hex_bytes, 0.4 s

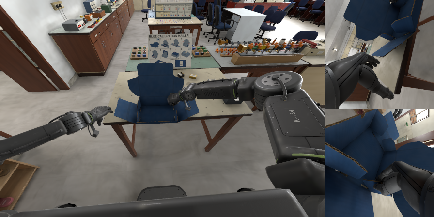R 69 533 485, 12 92 37, -98 5 18, 0, tips 14 31 103, 18 41 104, 4 42 105, -10 44 101, -26 38 91. L -324 506 355, -22 93 30, -48 16 -86, 81, tips 13 7 104, 18 -87 105, 3 -86 105, -11 -87 102, -23 -85 87. Base. Head -4 50. Camera 593, 0 77 64, 100 0 0

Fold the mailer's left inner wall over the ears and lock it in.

800800800800800800FFF80080080080080080080080080080080080080080080081580682E8268107E3000800800800800800800800800800800800800800800800800800800800800
